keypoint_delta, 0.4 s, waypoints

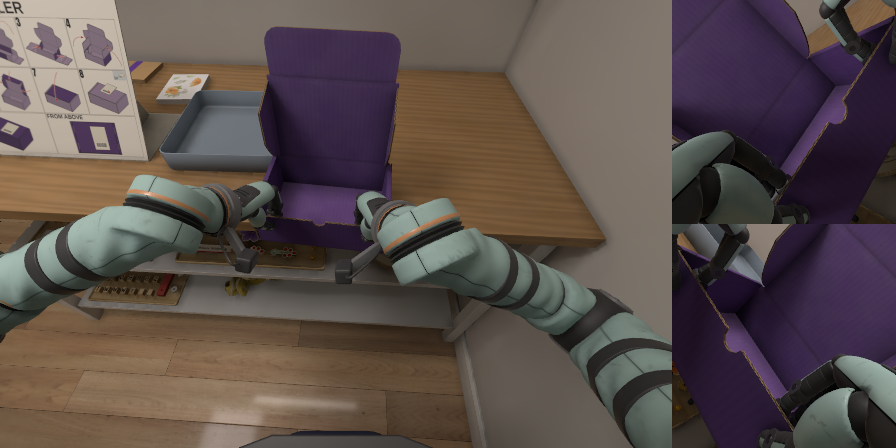R 47 383 281, -4 98 20, -19 -21 96, 0, tips 14 31 104, 19 44 105, 3 41 103. L -106 382 300, 8 98 19, -41 21 -89, 0, tips 13 -33 104, 18 -45 105, 4 -41 105. Base. Head 0 40. Camera 1284, 0 79 61, 100 0 0

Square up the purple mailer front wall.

R539499525499500500498500499t500513495i498488495m500499500 L540500518499499501498499501t501485494i499511495m500504498 B500500500
